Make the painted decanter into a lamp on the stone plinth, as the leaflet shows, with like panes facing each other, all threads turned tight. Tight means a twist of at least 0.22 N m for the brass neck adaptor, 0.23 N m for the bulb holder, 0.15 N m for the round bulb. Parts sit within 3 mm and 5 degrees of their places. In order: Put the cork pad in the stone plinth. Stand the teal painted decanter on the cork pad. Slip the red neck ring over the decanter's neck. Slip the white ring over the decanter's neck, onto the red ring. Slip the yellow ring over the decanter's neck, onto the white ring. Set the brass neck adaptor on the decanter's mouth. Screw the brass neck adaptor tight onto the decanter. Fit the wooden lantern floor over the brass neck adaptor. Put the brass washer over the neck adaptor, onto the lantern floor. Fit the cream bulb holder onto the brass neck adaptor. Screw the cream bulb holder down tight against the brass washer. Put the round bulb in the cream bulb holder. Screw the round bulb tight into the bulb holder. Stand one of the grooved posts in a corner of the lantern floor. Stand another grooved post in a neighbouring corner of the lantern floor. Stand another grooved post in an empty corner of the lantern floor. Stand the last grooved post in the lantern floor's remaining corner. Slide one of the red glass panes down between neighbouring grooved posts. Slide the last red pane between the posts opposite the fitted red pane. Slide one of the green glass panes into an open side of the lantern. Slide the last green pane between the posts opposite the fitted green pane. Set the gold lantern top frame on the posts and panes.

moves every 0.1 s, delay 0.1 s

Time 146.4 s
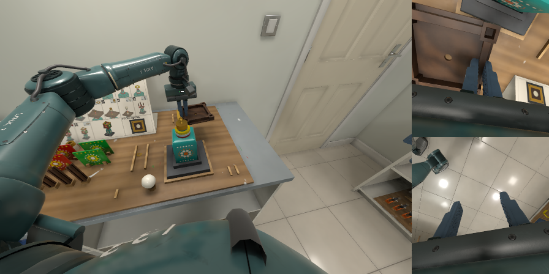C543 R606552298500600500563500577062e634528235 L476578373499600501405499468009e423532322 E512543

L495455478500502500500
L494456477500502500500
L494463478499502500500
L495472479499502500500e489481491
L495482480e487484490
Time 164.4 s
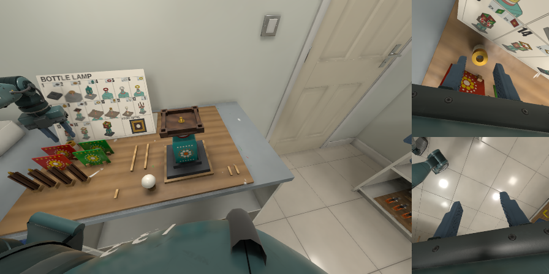C543 R606552298500600500563500577062e634528235 L352597356500600500585500553046e378536285 E512543

hold
hold
hold
L501506500
L501513499
L501520499
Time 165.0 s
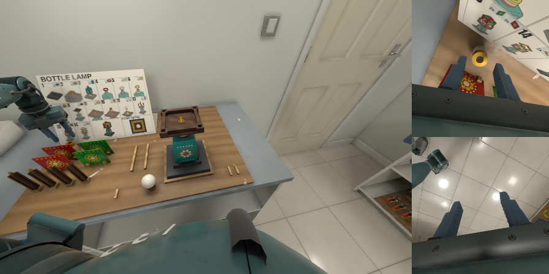C543 R606552298500600500563500577062e634528235 L352599356500600500585500553046e378536285 E512543

L500524499
L500522500
L500516500
L500509500
L500505500
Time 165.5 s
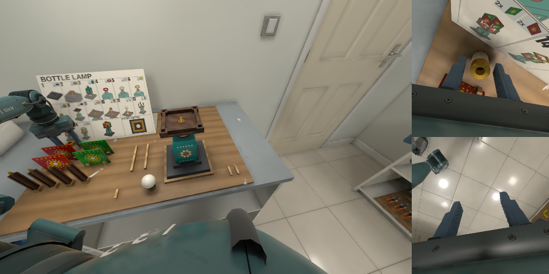C543 R606552298500600500563500577062e634528235 L353608356500600500585500553046e378539286 E512543

hold
hold
L500500500500500500460
L500500500500500500460
L500500500500500500460
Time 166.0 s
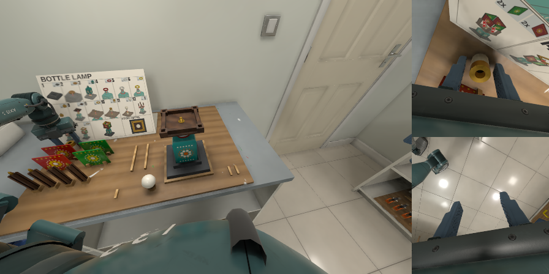C543 R606552298500600500563500577062e634528235 L353610356500600500585500553044e378539287 E512543

L500500500500500500465
hold
hold
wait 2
L501489500
L504478499
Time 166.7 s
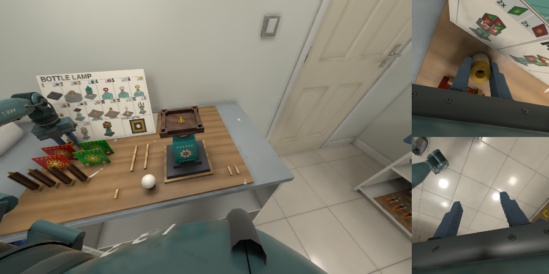C543 R606552298500600500563500577062e634528235 L353609356500600500585500553029e378539287 E512543

L514470498500498500500
L526468497500496500500
L535467496500494500500
L541468495499494499500
L544470494499494499500
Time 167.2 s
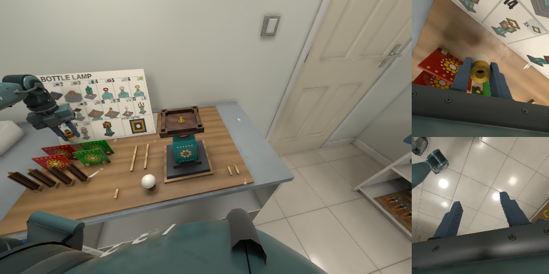C543 R606552298500600500563500577062e634528235 L365593354500600501581500559029e375536280 E512543

L546472494499493500500
L547474494500492500500
L548477494500493499500
L549479494500493499500
L550480494499493499500e505493509
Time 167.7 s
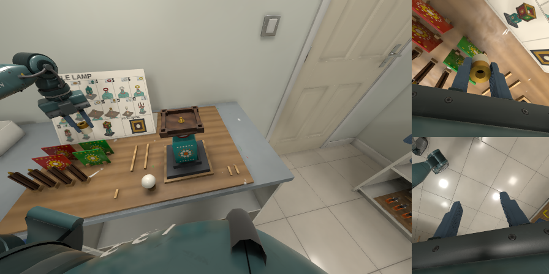C543 R606552298500600500563500577062e634528235 L389579351500600501573500569029e374534277 E512543

L551480493499492499500e506491512
L550479493499492499500e507490513
L549480494500493500500
L550480494500493500500
L549480494499493499500
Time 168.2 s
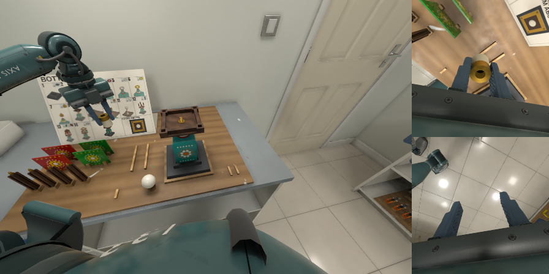C543 R606552298500600500563500577062e634528235 L416568348499600501562500578029e377530284 E512543

L549479494499492499500
L549479494500492500500
L549479494500493500500e520483522
L550480493500493499500e523481522
L550482493500492499500e526481522
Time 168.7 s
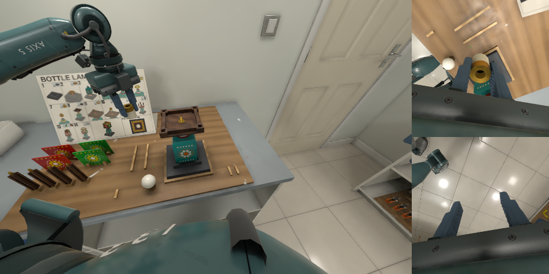C543 R606552298500600500563500577062e634528235 L442557345499600501551500586029e386523296 E512543

L551485493500492500500
L551488494500492500500
L552492494500492499500
L552495494500492499500
L546497494500493500500
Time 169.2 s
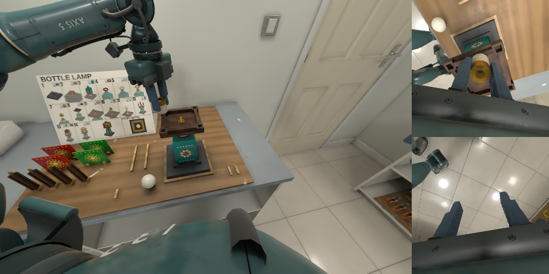C543 R606552298500600500563500577062e634528235 L470550341500600501537499593029e402514308 E512543

L537500495500495500500
L523506497500497499500
L512511498
L504508500
L501503500
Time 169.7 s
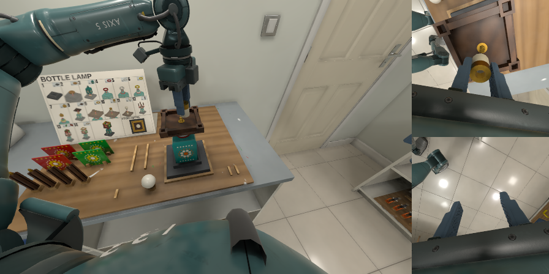C543 R606552298500600500563500577062e634528235 L484553339500600501531499595029e414511314 E512543

hold
hold
L498500500
L497501501
L496501501
L495501501
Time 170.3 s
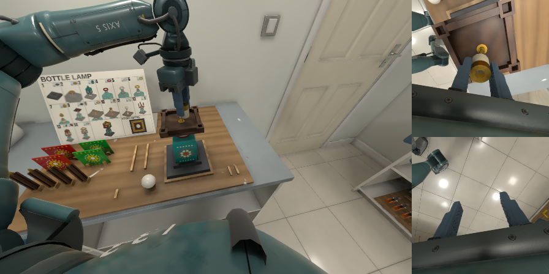C543 R606552298500600500563500577062e634528235 L483554339500600501531499595029e414512314 E512543

L495501501
L495502502500500501500
L496502502e498497498
L496501501
L497502501
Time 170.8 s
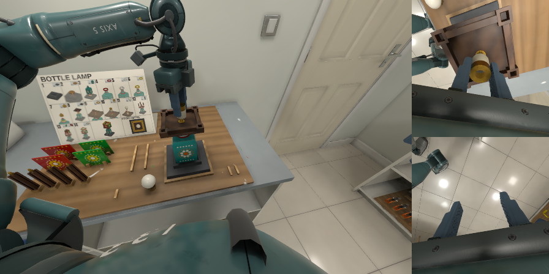C543 R606552298500600500563500577062e634528235 L481554340499600501531499595029e412512313 E512543

L498504501
L499505500
L500505500
L500505500
L500505500
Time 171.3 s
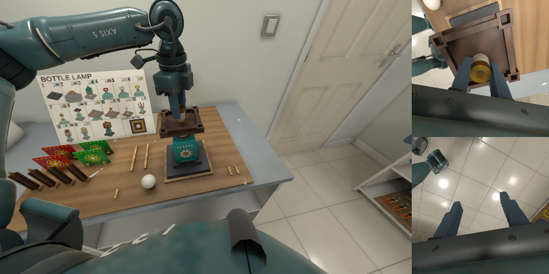C543 R606552298500600500563500577062e634528235 L480557340499600501531499595029e411513313 E512543

L500504500
hold
hold
L500501500500510500500
L500501500500529500500
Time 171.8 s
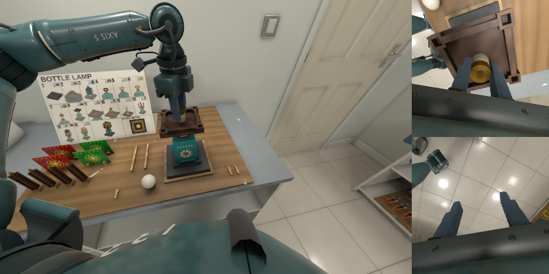C543 R606552298500600500563500577062e634528235 L480558340499600501532499595029e411513313 E512543

L500501500500544501500
L500501500500548501500
L500501500500548501500
L499501500500549501500
L499501500500549501500
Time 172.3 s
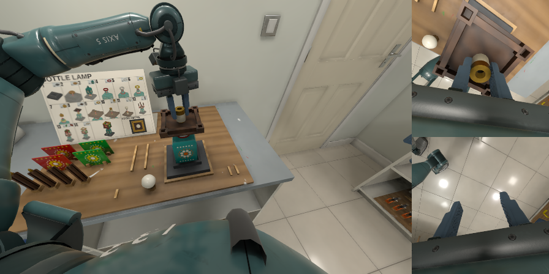C543 R606552298500600500563500577062e634528235 L480558340499600501590500543029e411516314 E512543

L499501500500548501500
L499501500500548501500
L499501500500549501500
L499501500500549501500
L500501501500548501500
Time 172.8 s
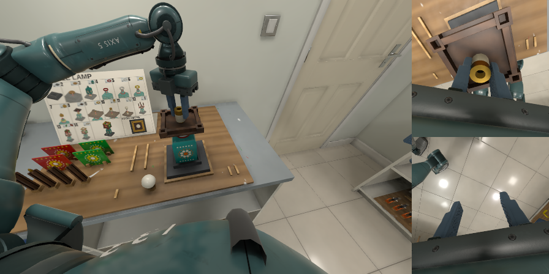C543 R606552298500600500563500577062e634528235 L480558340500600501590500456029e411520315 E512543

L500500501501548501500
L499501500501549501500
L499501500501548501500
L499501501501549501500
L500501501501548501500
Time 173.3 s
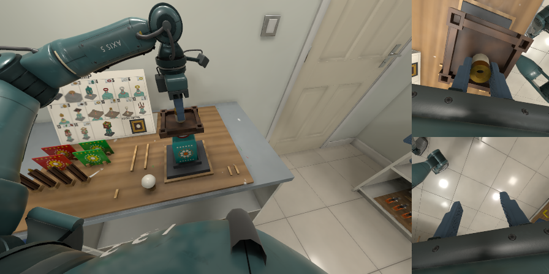C543 R606552298500600500563500577062e634528235 L480558340500600500523500403029e412523316 E512543

L500501501501549501500
L500501501501549501500
L499500501501548501500
L499501501501548501500
L500501500501549501500
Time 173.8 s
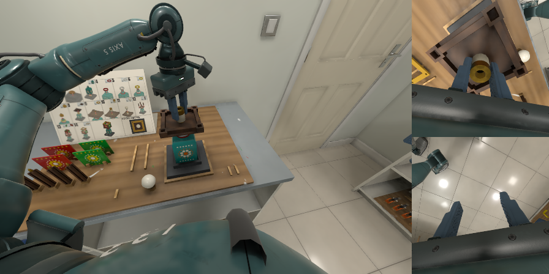C543 R606552298500600500563500577062e634528235 L480558340500600500438500422029e412526317 E512543

L500501500501549501500
L500501501500549501500
L500501501500548501500
L500501500500548500500
L499501500501548500500
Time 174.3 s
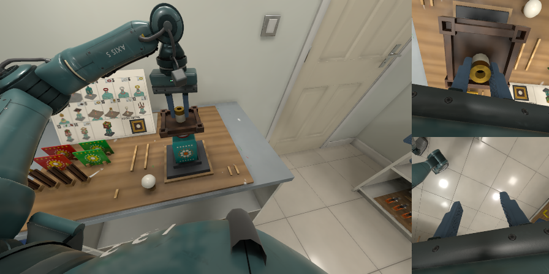C543 R606552298500600500563500577062e634528235 L480558340499600500400499499029e413528318 E512543

L499501500501549501500
L500501501500549501500
L500501501500548501500
L500501500500535501500
L500501500501517500500
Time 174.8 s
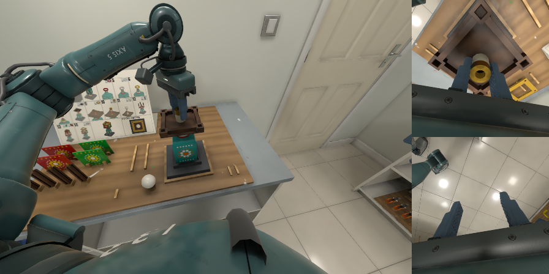C543 R606552298500600500563500577062e634528235 L480558340499600501435499576029e414531318 E512543

hold
hold
L500501501500500501511
hold
hold
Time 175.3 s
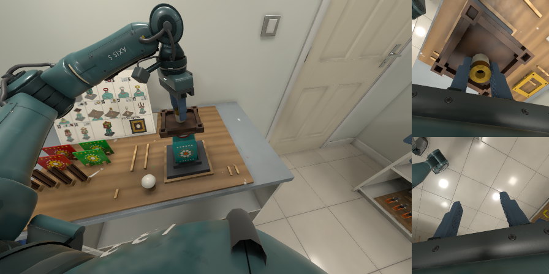C543 R606552298500600500563500577062e634528235 L480558340499600501442499581035e414531318 E512543

hold
hold
L500500500500485499500e496489497
L500500499500463499500e492470492
L500499499500448500500e493467491
L500499500500444500500
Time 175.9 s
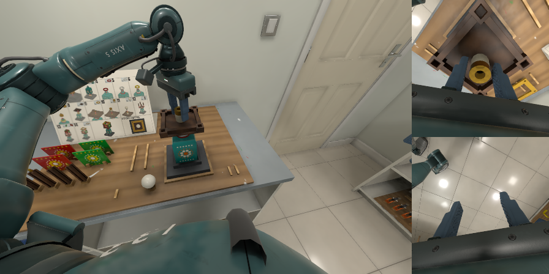C543 R606552298500600500563500577062e634528235 L480559340499600501423499564040e412525317 E512543

L500500501500443499500
L500500500500443499500
L500500499500444500500e499493498
L500500500500443500500
L501500500500443499500
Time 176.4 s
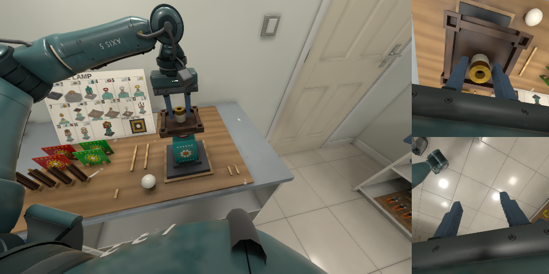C543 R606552298500600500563500577062e634528235 L480558340499600500406499466040e411519315 E512543

L500500500500443499500
L500500500500444500500e499492497
L500500500500444500500
L501500500500443500500
L500500500500443500500
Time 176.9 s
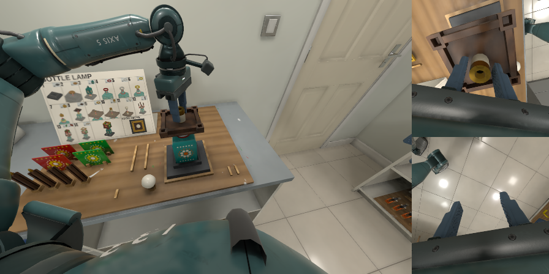C543 R606552298500600500563500577062e634528235 L480558340500600500482500402040e411516314 E512543

L500500500500443500500e499492497
L500500500501443499500
L500500500500443499500
L500500500500443500500
L500500500500444500500e502491497
